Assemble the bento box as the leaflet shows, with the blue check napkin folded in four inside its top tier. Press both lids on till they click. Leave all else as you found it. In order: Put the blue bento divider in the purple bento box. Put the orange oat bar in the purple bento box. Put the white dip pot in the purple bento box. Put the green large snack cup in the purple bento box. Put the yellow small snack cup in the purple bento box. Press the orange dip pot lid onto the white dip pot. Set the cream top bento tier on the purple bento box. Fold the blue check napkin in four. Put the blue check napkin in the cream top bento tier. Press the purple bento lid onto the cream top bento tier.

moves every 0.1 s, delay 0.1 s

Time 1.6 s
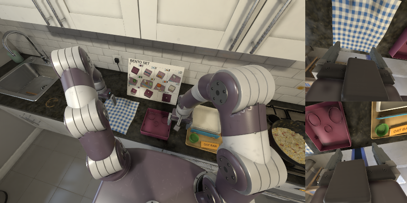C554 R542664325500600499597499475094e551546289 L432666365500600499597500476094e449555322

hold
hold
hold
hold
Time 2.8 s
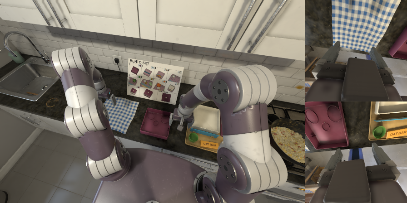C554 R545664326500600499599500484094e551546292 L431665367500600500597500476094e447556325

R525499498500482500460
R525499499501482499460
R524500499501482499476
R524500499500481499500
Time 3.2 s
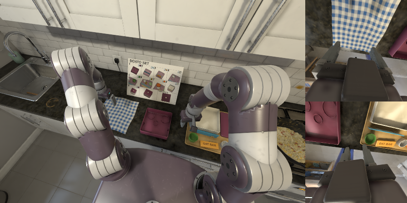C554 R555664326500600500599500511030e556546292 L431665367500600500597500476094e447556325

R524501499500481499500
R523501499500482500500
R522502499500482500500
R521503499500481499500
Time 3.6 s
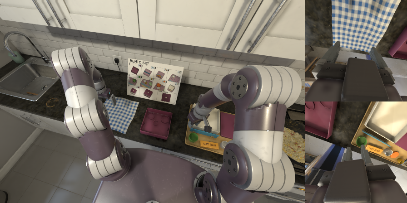C554 R565665326500600499592501538030e562546292 L431665367500600500597500476094e447556325

R520504499501481499500
R520505499501482499500
R519506499500482500500
R518506499500481500500
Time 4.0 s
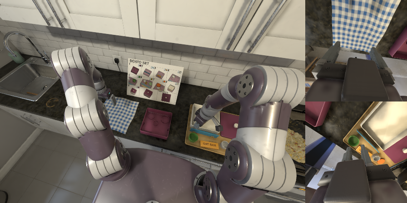C554 R573667327500600500578500562030e567547294 L431665367500600500597500476094e447556325

R520509499500481499500
R523513499500482499500
R524516499500482500500
R523519499500482500500
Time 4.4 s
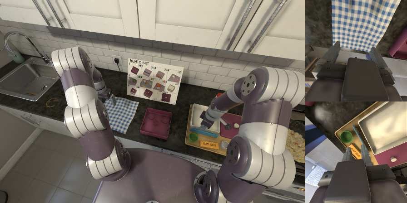C554 R582672327500600500558501581030e572551297 L431665367500600500597500476094e447556325

R521522498501481499500
R518522499501482499500
R513519499500486499500
R508514498500491499500
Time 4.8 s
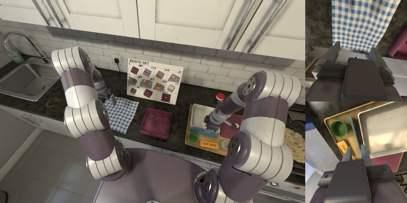C554 R590681327500600500534500594030e580558301 L431665367500600500597500476094e447556325

R504507499501495500500
hold
hold
hold
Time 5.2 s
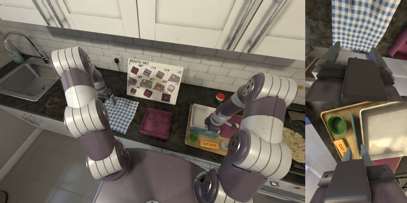C554 R592684327500600500528500596030e582561303 L431665367500600500597500476094e447556325

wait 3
R500499498
hold
hold
R501499499
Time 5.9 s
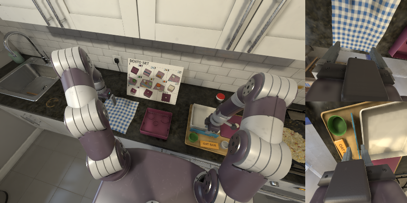C554 R591684326500600500528500596030e582561303 L431665367500600500597500476094e447556325

hold
R500501499500500500486
R500510500
R500521502
R500526502500501499500
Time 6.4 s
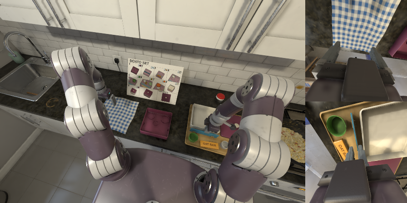C554 R592687327500600500528500596016e582563304 L431665367500600500597500476094e447556325

R500525500
R500517499
R500508499500500500484
R500503499
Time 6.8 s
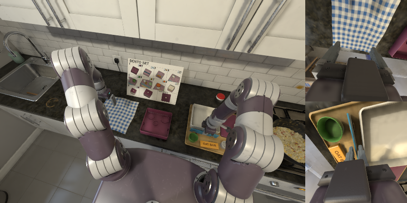C554 R591696327500600500529500596013e584571309 L431665367500600500597500476094e447556325

R500503499
hold
hold
R498490499
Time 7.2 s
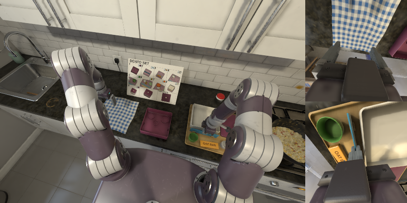C554 R592696328500600499529500596002e584572310 L431665367500600500597500476094e447556325

R494477500
R483467501
R470465503
R458474505500499501500
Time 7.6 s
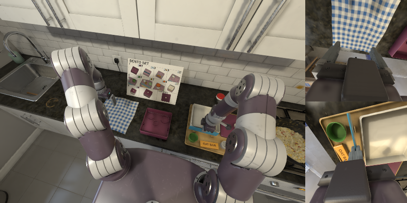C554 R588688328501600500529500596002e579565306 L431665367500600500597500476094e446556324

R451488506
R449496508500499501500
R448499508
R447500508
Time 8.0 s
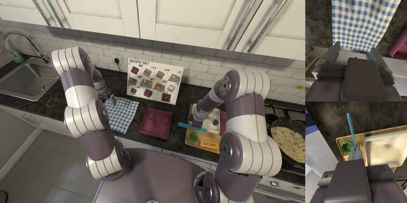C554 R566681332501600500528500596002e566559305 L431665367500600500597500476094e447556325

R447500507500499501500
R448500506
R448500507
R448501507
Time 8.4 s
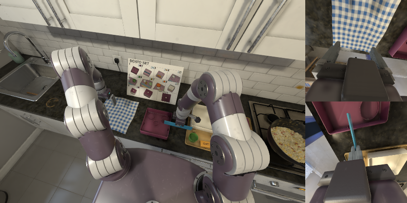C554 R544682335502600499527500596002e550560306 L431665367500600500597500476094e447556325

R447501508500499502500
R448500507
R451500506
R462500504
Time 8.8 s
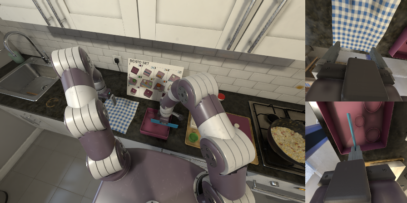C554 R522682339501600499526500596002e537564306 L431665367500600500597500476094e447556325

R473499503501499501500
R486499501
R496500500
hold
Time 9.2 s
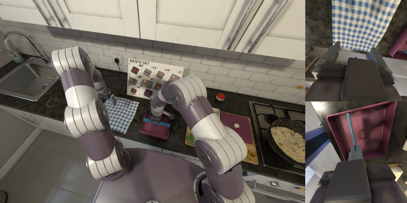C554 R512682340500600500525500597002e530566306 L432665367500600500597500476094e448556325

R501499499
hold
hold
hold
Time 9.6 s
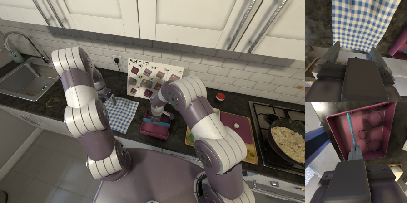C554 R512682340500600500525500597002e530566306 L431665367500600500597500476094e447556325

hold
hold
hold
hold
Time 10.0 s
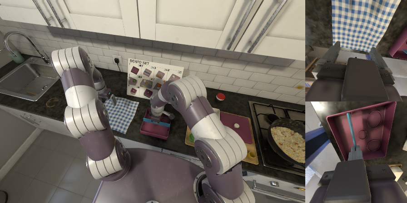C554 R512682340500600500525500597002e530566306 L431665367500600500597500476094e447556325

R500505498
R499511498
R499513497
R499512497
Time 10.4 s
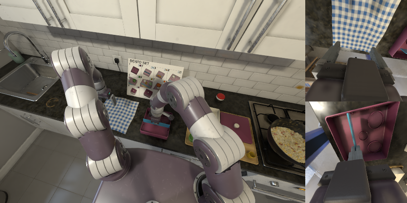C554 R512686340500600500525500597002e529568307 L431665367500600500597500476094e447556325

R500509498
R501505499
R502503501
R502502502
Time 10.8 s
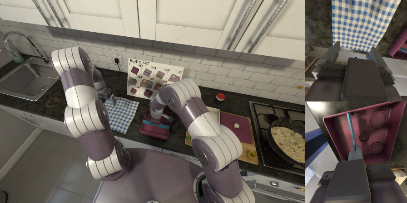C554 R512689340501600500525500597002e528571308 L431665367500600500597500476094e447556325

R501504501
R500506499
R501504499
hold
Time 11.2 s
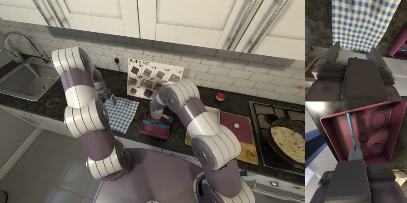C554 R512691340500600500525500597002e528573309 L431665367500600500597500476094e447556325

hold
hold
hold
R500499499
hold
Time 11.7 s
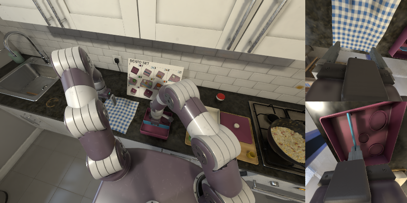C554 R512691340500600500525500597002e528573309 L431665367500600500597500476094e447556325

R501501499
R501508499
R501513499
R500512499
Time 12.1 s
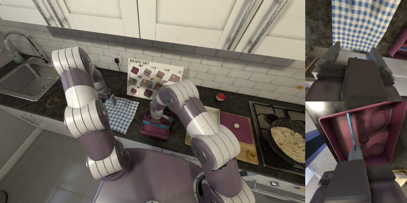C554 R512693340500600500525500597002e528574309 L431665367500600500597500476094e447556325

R500508498
R501504498
hold
hold
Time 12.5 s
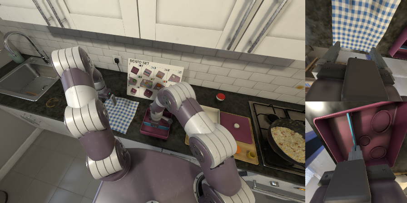C554 R512697340501600500525500597002e527578310 L431665367500600500597500476094e447556325

hold
hold
hold
R501500499500500501514
hold
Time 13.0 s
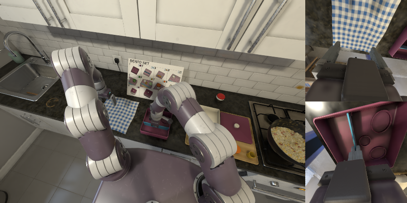C554 R512697340501600500525500597005e527578311 L432665367500600500597500476094e447556325

hold
hold
hold
hold
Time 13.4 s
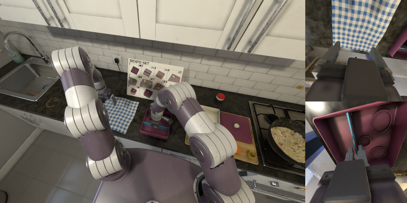C554 R512697340500600500526500597016e527578311 L431665367500600500597500476094e447556325

hold
hold
R501488499
R503477497
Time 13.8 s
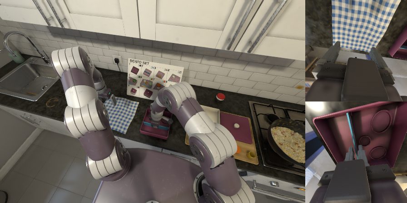C554 R512697340500600500526500597016e527578311 L431665367500600500597500476094e447556325

R517476492
R533483486
R545490483500499500500
R549496481500498499535
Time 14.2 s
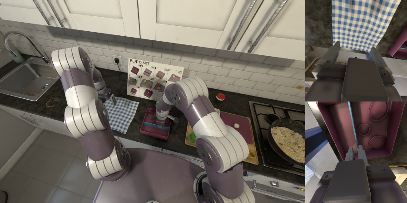C554 R521688337499600500525500597016e533569308 L432665367500600500597500476094e448556325

R550499480
R551500480500499499500
R551500480500499500500
R551500479500498499500
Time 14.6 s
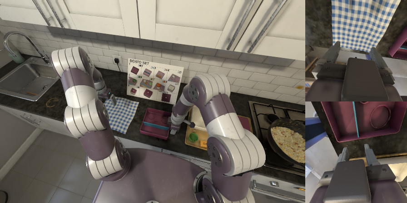C554 R542688329499600500523500597051e545564307 L431665367500600500597500476094e447556325

R551500479
R551500480
R552500480499499500500
R552499480499498500500
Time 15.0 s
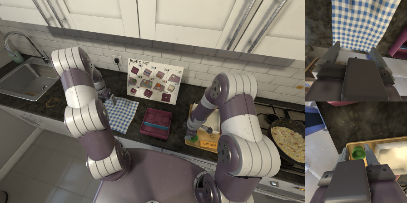C554 R563688321500600500522500598051e560562306 L431665367500600500597500476094e447556325

R552500480
R551501479500499499500
R550504479500499499500
R546509480500499499500
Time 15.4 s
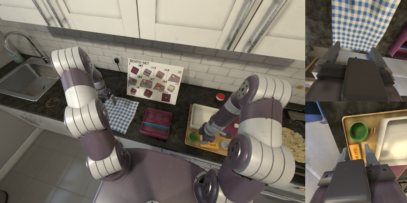C554 R584688313499600500520500598051e577561301 L431665367500600500597500476094e447556325

R534514486500499499500e528514492 Le500500501
R520515492e516516495 Le500500502
R510509497e508511497
Re503504498
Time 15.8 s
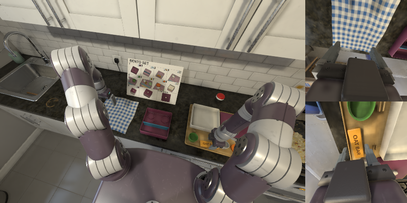C554 R596693308500600500518500598051e589566299 L431665367500600500597500476094e446556325

hold
R500499499
hold
hold
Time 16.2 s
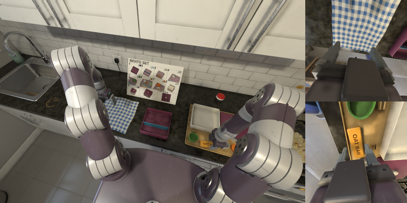C554 R596693308500600500518500598051e590567298 L431665367500600500597500476094e447556325

hold
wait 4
R500505500500499500500
R500511501
R500513501
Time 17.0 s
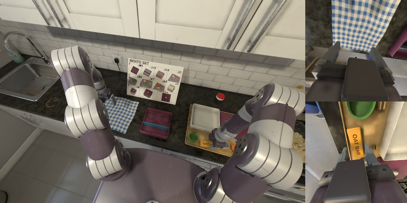C554 R596694308500600500518500598051e590568299 L431665367500600500597500476094e447556325

R500513500500499500497e501513502 Le500500501
R500509500e501510501
R500505499501500500497e501506501
R500502499e500503499 Le500501501
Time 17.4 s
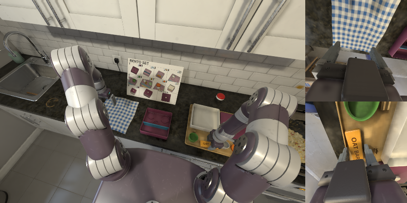C554 R596700309500600499517501599048e591573300 L431665367500600500597500476094e446555325

R500500499500500500497e500502500
R500499499e501500500
R500499499500500500497e501500500
hold
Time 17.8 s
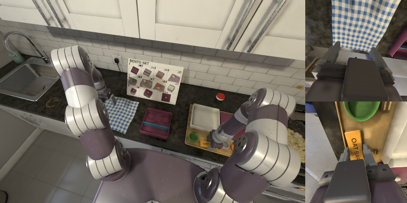C554 R596701309500600500517500599042e591574300 L431665367500600500597500476094e446556325

R500499499500500500497
hold
R500499499500500500497
R499495499
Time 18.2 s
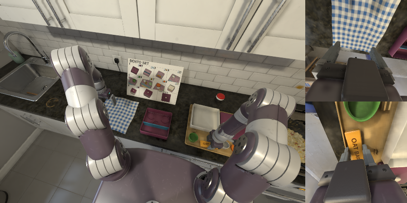C554 R596700309500600500517500599040e591574300 L431665367500600500597500476094e446555325

R496482500
R489471502
R474466506500501500497
R460470509
